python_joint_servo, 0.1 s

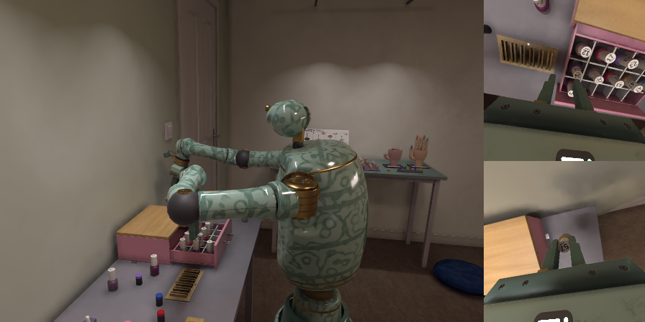R joints 88 35 -61 73 99 -109 -114, 675 -269 176, 32 1 -95, 2 -100 -1, 20. L joints 101 30 -91 111 124 -108 -64, 452 92 133, 0 0 -100, 1 -100 0, 34. Torso joints 252. Base. Camera 97 1113 661, 17 -96 -23, -98 -18 1
right.servo_j([1.540, 0.609, -1.072, 1.272, 1.721, -1.907, -1.993])
right.gripper.move(0.020)
left.servo_j([1.767, 0.519, -1.592, 1.929, 2.163, -1.887, -1.115])
left.gripper.move(0.034)
torso.move(0.252)
base.move(0.000, 0.000, 0.000)

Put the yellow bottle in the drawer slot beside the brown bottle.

right.servo_j([1.589, 0.635, -1.112, 1.458, 1.840, -2.023, -1.767])
right.gripper.move(0.000)
left.servo_j([1.747, 0.558, -1.561, 1.792, 2.168, -1.920, -1.274])
